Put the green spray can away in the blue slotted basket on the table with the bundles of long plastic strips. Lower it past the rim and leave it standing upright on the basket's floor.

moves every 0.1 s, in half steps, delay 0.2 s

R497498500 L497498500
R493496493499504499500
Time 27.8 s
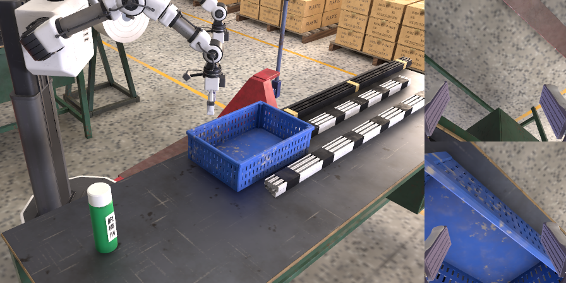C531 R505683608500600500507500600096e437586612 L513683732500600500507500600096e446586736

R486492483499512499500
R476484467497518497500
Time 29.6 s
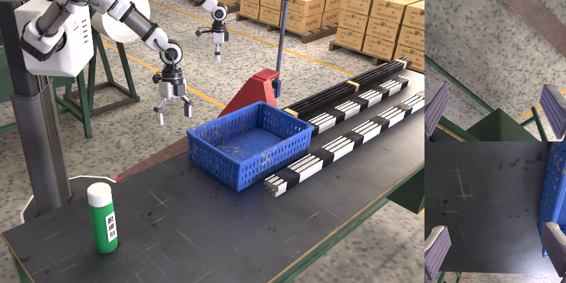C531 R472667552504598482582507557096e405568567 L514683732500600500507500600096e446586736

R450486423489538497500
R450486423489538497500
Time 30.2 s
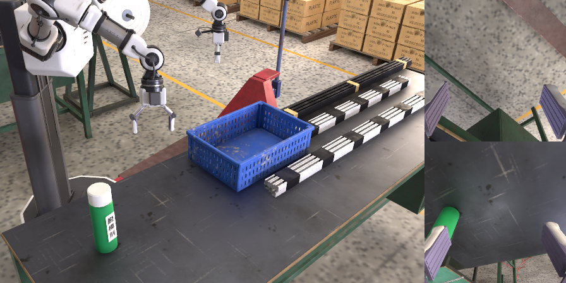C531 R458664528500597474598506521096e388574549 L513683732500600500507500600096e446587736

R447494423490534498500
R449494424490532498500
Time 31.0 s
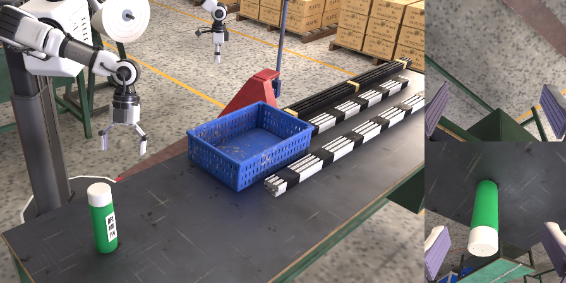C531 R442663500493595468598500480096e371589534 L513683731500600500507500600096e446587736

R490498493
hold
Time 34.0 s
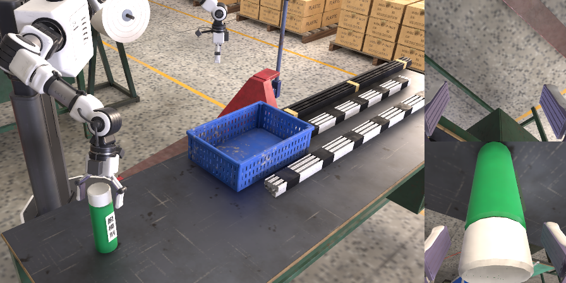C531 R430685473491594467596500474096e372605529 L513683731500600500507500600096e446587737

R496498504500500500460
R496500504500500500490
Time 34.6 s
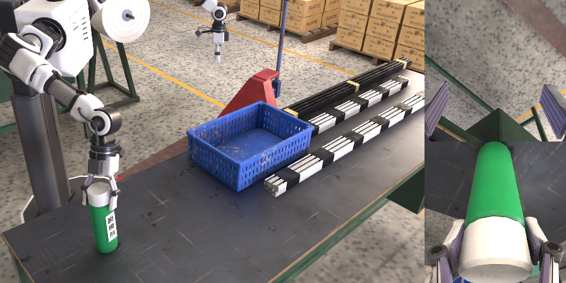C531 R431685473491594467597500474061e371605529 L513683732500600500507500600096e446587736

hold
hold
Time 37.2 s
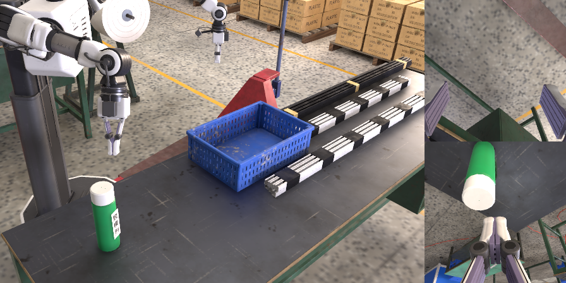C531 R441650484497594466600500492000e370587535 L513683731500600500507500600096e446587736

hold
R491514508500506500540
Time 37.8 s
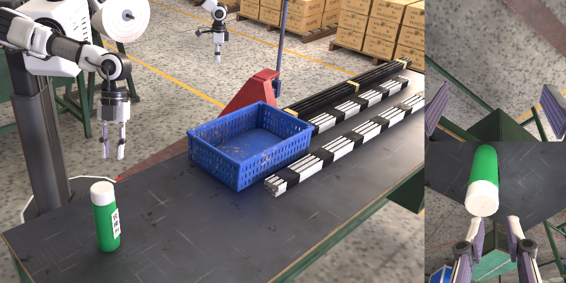C531 R439656486495594466599500485044e369590533 L513683732500600500507500600096e446587736

R484538518500516500540
R490520513
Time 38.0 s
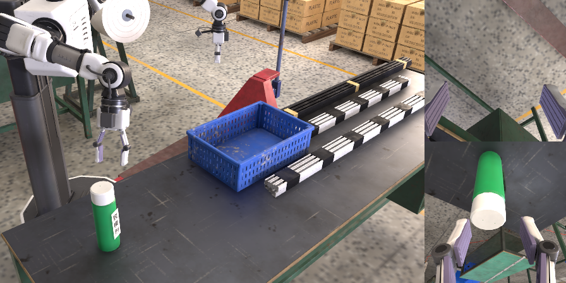C531 R437662488493594467598500478079e368593532 L513683731500600500507500600096e446587736

hold
hold
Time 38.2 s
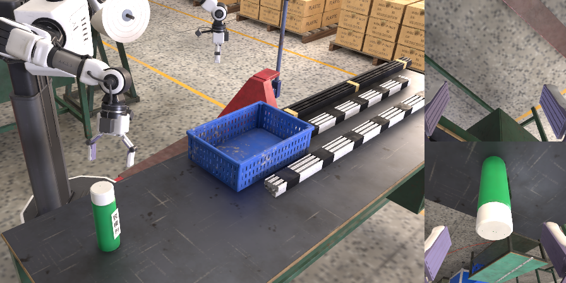C531 R436665489491594467597500475096e368595531 L513683731500600500507500600096e446587736

hold
R492508489
R488522476
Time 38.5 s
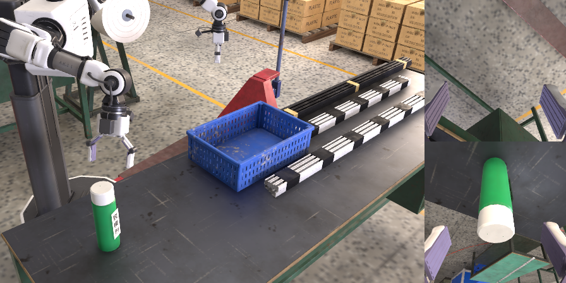C531 R436665489491594467597500475096e368595531 L513683732500600500507500600096e446587736

R482540462
R482550456 L497498500
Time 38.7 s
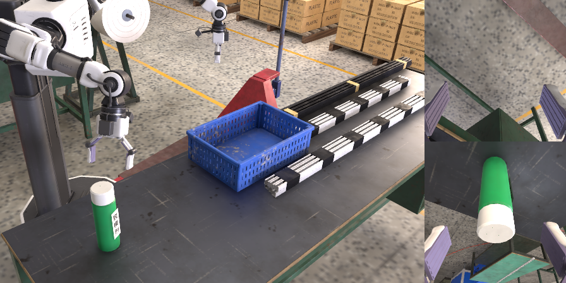C531 R436667487491594467597500475096e368596531 L513683732500600500507500600096e446587736

R482554459
R485550467
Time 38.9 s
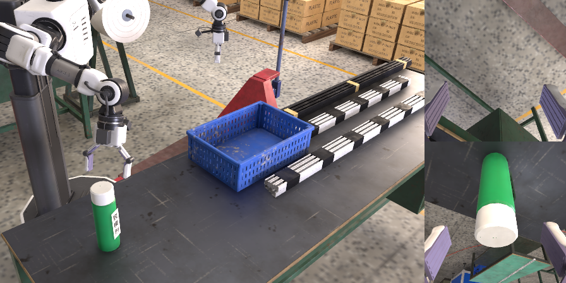C531 R434673482491594468597501475096e369599530 L513683731500600500507500600096e446587736

R488544476
R490536484
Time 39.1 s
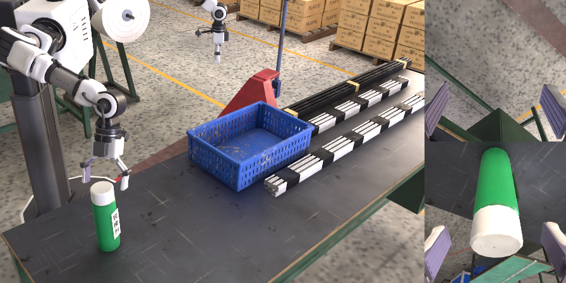C531 R433678478491594468597501475096e370602529 L513682731500600500507500600096e446587736

R493524490
R496514496499500499500
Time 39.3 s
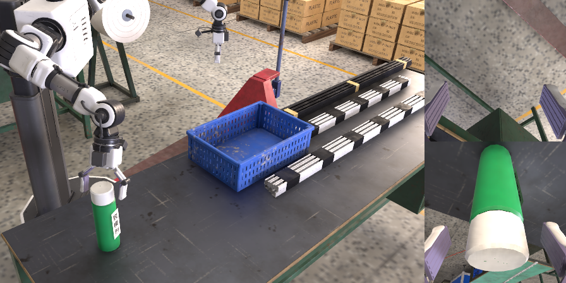C531 R432683476491594467597501475096e372603529 L513683731500600500507500600096e446587736

R496504501
hold
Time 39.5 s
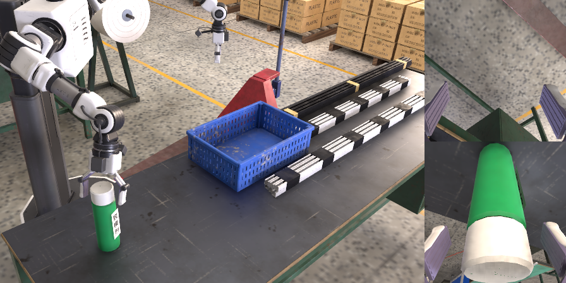C531 R432685475491594467597500474096e373604529 L513683731500600500507500600096e446587736

hold
R497498503500500500460
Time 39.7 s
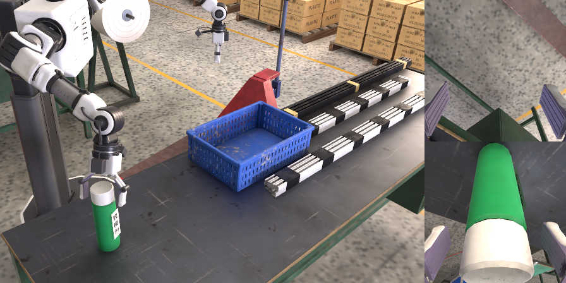C531 R432685475491594467597500474096e372604529 L513683731500600500507500600096e446587736

R497498503500500500460
R497496503500500500460
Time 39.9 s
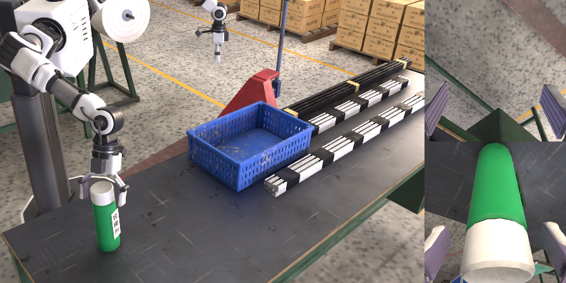C531 R432685475491594467597500474095e373604529 L513682731500600500507500600096e446587736

R496496504499500499460
R494498503500500500460
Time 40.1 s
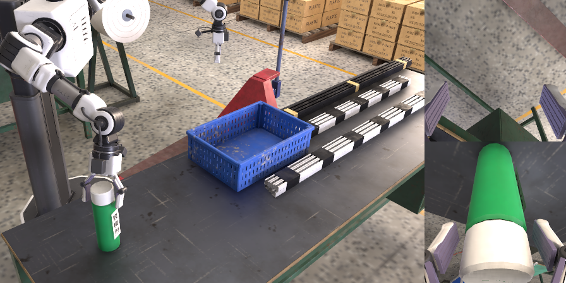C531 R432685475491594467597500474061e373604529 L513683731500600500507500600096e446587736

R494498503500500500490
R494498503500500500490
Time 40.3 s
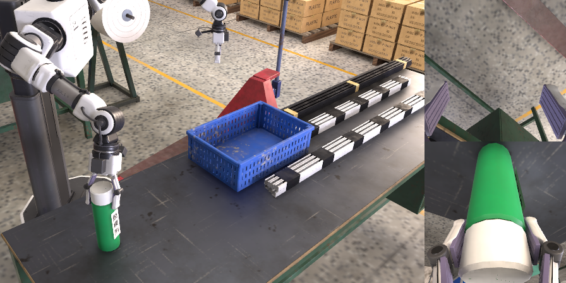C531 R432685475491594467597500474061e373604529 L513683731500600500507500600096e446587736

R496498504500500500490
hold
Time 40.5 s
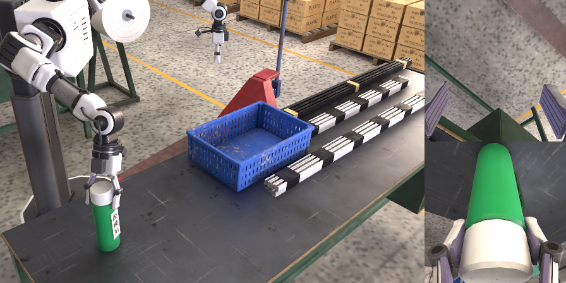C531 R432685475491594467597500474061e372604529 L513683731500600500507500600096e446587736

hold
hold
hold
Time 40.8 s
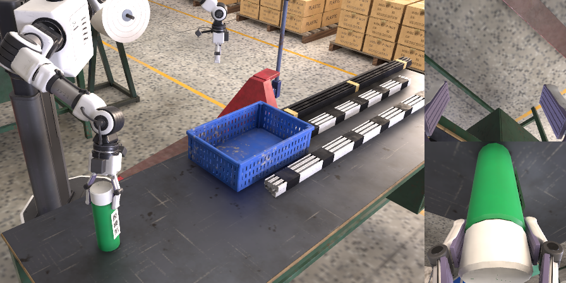C531 R432685475491594467597500475061e373604529 L513683731500600500507500600096e446587736

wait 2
R494484503
R494468503
R497442503
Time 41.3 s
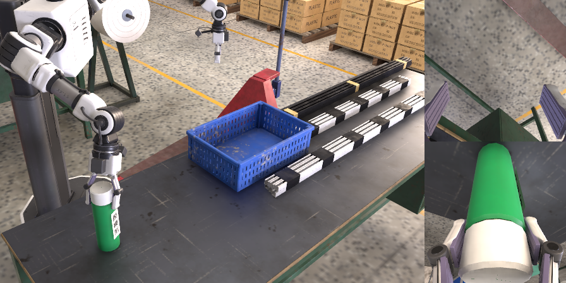C531 R432685475491594467597500475061e372604529 L513683731500600500507500600096e446587736

R497422506
R501404510497496500500
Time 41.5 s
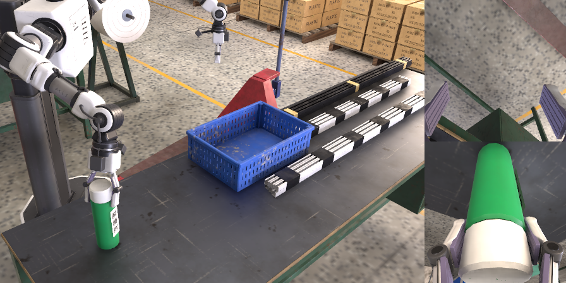C531 R432680474491594468597500475061e371603529 L513682731500600500507500600096e446587736

R508396517497490500500
R521398530500484500500
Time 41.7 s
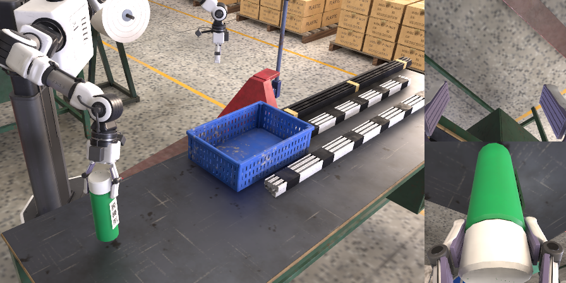C531 R432671475492594467597500476061e369600529 L513682731500600500507500600096e446587737

R535404544500480500500
R550420557500478500500
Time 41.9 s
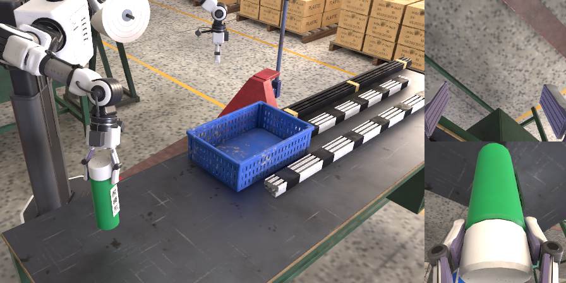C531 R434661477494594467598500481061e368596531 L513682731500600500507500600096e446587737

R558436566500478500500
R557456567500478500500
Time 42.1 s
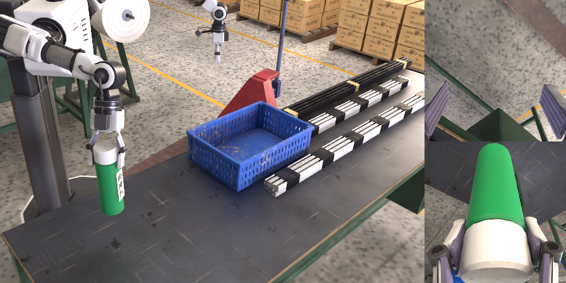C531 R439652483496594466599500488061e370589534 L513682731500600500507500600096e446587736

R551470562499478499500
R540484550500480500500
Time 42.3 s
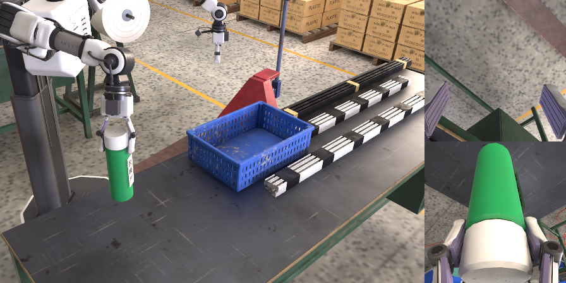C531 R446648489498594466600500496061e373583538 L514683731500600500507500600096e446587736

R529492536501484499500
R514496520
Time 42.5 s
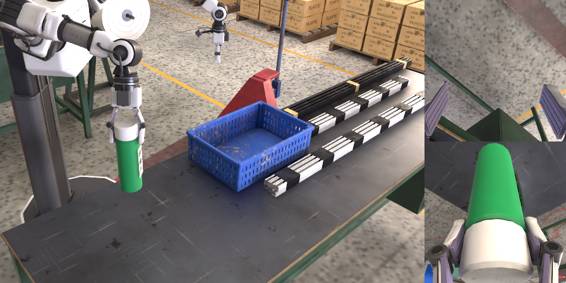C531 R450646495501594465600500503061e376580540 L513683731500600500507500600096e446587736

R504496510
hold
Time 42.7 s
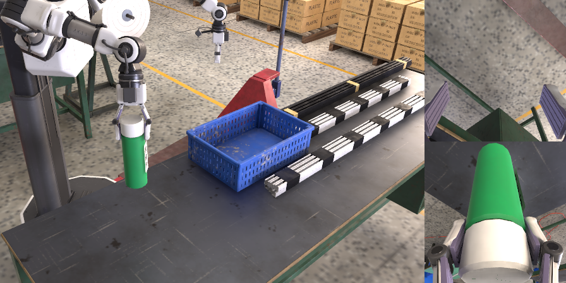C531 R452646497502594466600500507061e377579541 L513683731500600500507500600096e446586736

hold
hold
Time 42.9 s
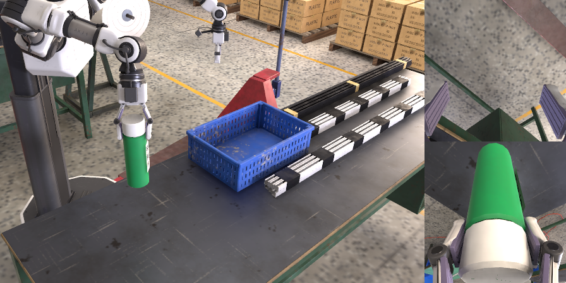C531 R452646497503594466600500507061e377579541 L513682731500600500507500600096e446586736

R508494517500492500500
R522494531500484500500
R539496549499478501500
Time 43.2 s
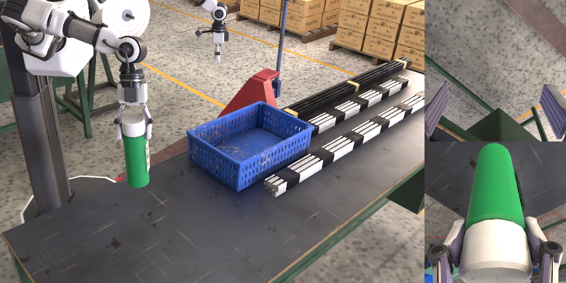C531 R453646497503594466600500507061e377579542 L513682731500600500507500600096e446587736

R551496562500474500500
R563494570499472499500
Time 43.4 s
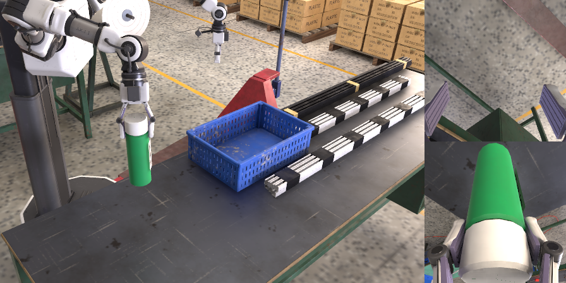C531 R456646501505594466599500514061e380576544 L513682731500600500507500600096e446587736

R567494577500470497500
R568494579501466499500 L497498503
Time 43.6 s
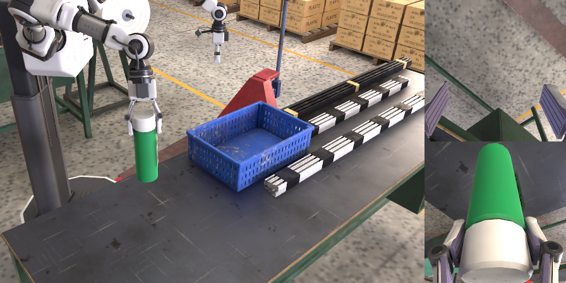C531 R462646507508594467597500523061e385573548 L513683731500600500507500600096e446587736

R568494579501464499500
R569494580500464500500
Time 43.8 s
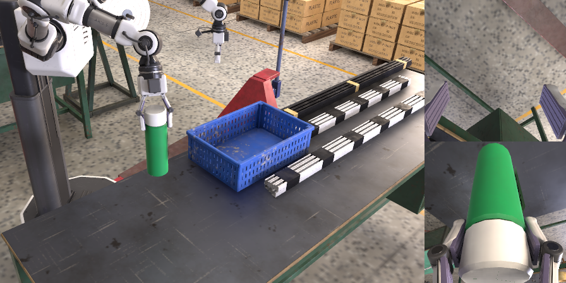C531 R469646515511594468594500533061e390570553 L514683731500600500507500600096e446586736

R569496580499462499500
R569494580500460497500
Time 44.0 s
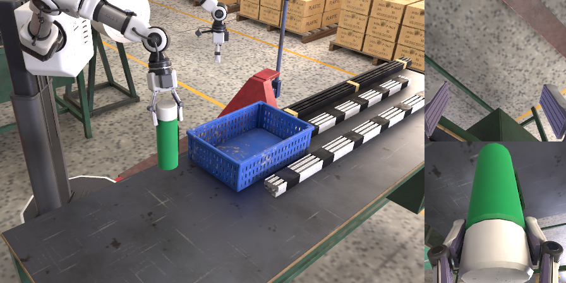C531 R476646523515594470589500545061e396568559 L514683731500600500507500600096e446586736

R568494579501460499500
R567494577501460499500
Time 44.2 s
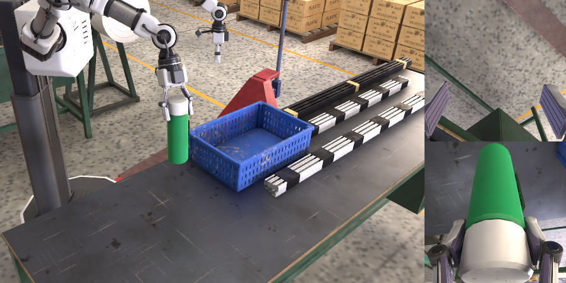C531 R483646531519594471582501557061e401567565 L514683731500600500507500600096e446586736

R568494579501462499500
R569494580500462497500
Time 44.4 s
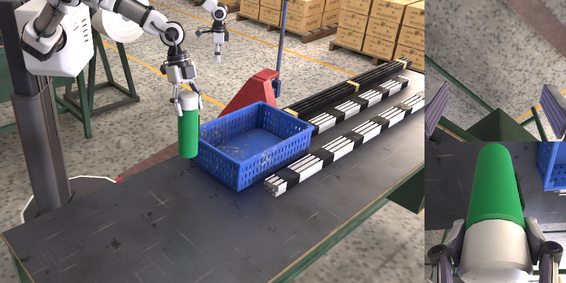C531 R490646539522594475574501568061e406566571 L514683731500600500507500600096e446586736

R569494580500462497500
R569494580500462497500
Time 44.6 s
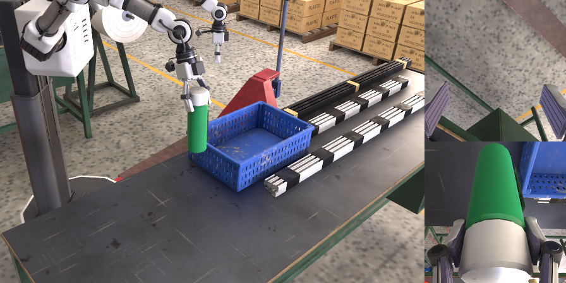C531 R497646547526594478564500577061e412567577 L513682731500600500507500600096e446586736

R569494580501462499500
R570500577500466500500
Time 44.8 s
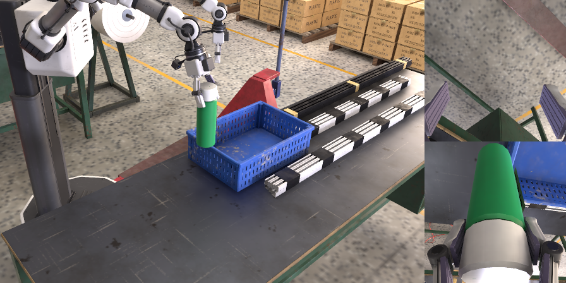C531 R505646555529594482553500585061e417568583 L514683731500600500507500600096e446586736

R570506577500468497500
R565520576500470497500
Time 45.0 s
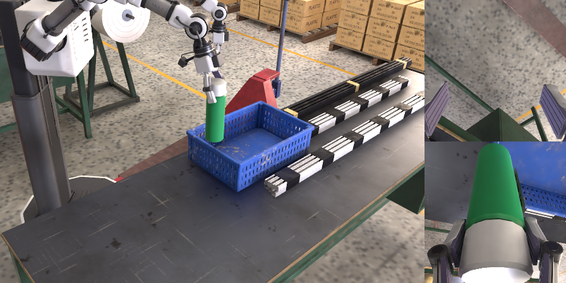C531 R512646563530594486542500591061e422571588 L514683731500600500507500600096e446586736

R561532572500474497500
R554550564500478497500
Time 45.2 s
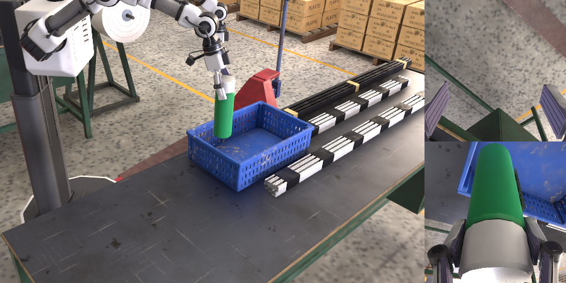C531 R519648571532594489532500595061e427576593 L514683731500600500507500600096e446586736

R546562556500482497500
R535570542501488499500
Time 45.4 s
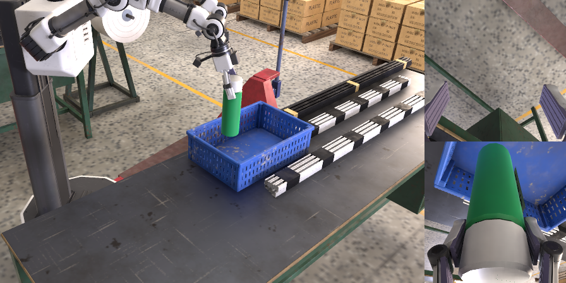C531 R525652578533594492524500597061e433582598 L514683731500600500507500600096e446586736

R524572530
R514568517
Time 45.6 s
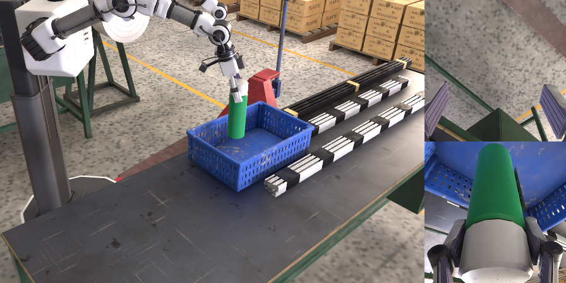C531 R530660584533594494518500598061e437588600 L514683732500600500507500600096e446586736

R504564510
R499556504
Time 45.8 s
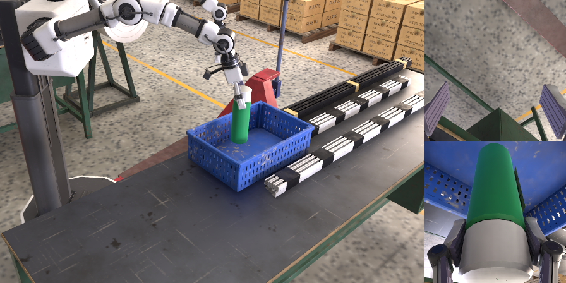C531 R533668586533594495517500599061e439594601 L514683732500600500507500600096e446586736

R494548500
R494538500
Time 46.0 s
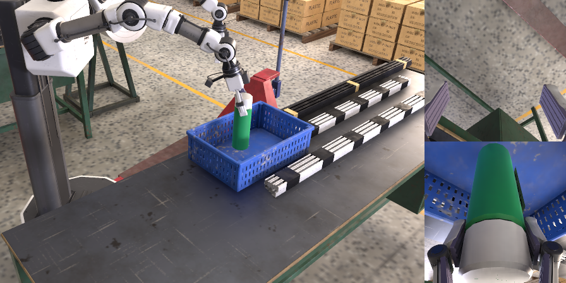C531 R533674587534594495517499599061e441597602 L514683731500600500507500600096e446586736

R494530500
R496520501
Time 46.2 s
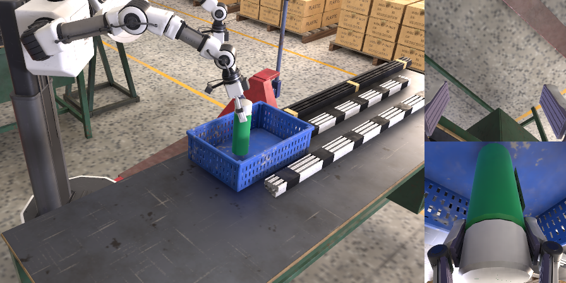C531 R533680587534594495517499599061e441600601 L514683732500600500507500600096e446586736

R496512501
hold
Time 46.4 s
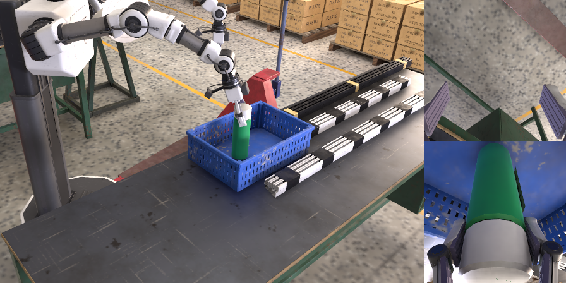C531 R533683587534594495517499599061e442601601 L514683731500600500507500600096e446586736

hold
R496500501500500500535
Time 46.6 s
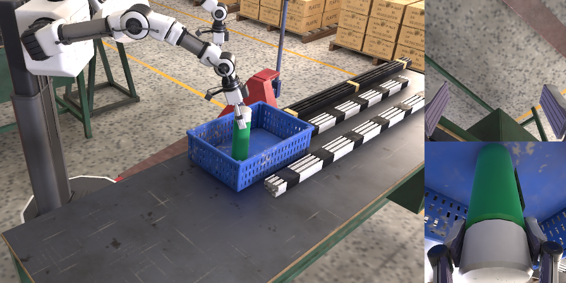C531 R533684587534594495517499599061e442602601 L513683732500600500507500600096e446586736

hold
hold
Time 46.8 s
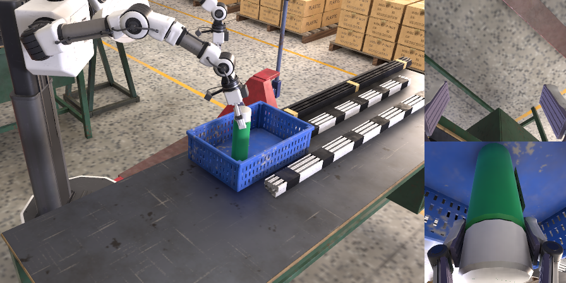C531 R533684587534594495517500599061e442602601 L513683732500600500507500600096e446586736

hold
hold
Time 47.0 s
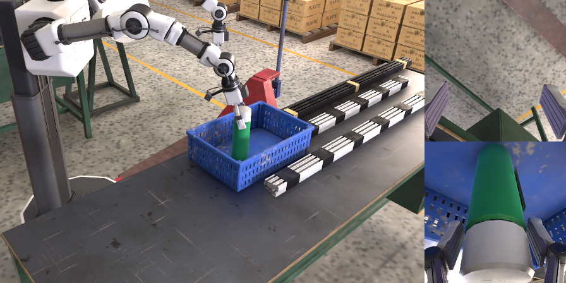C531 R533684587534594495517500599091e442602601 L514683732500600500507500600096e446586736

hold
R496488501
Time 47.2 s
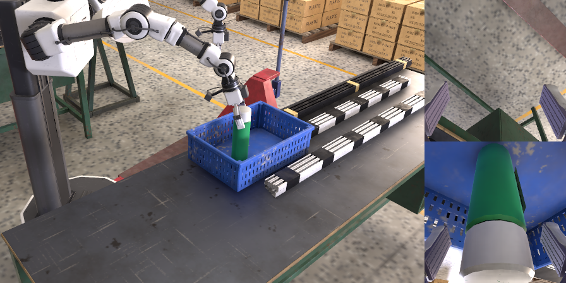C531 R533684587534594495517500599096e442602601 L513683732500600500507500600096e446586736

R496468501
R489440503
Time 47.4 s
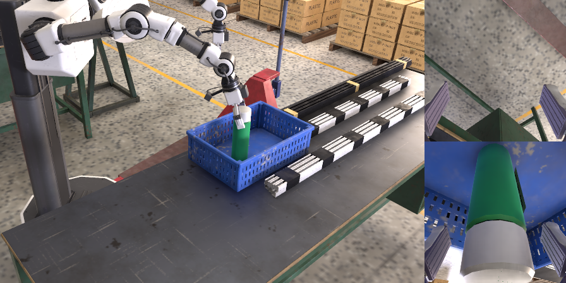C531 R533684587534594495517500599096e442601601 L514683732500600500507500600096e446586736

R479416504
R466406505
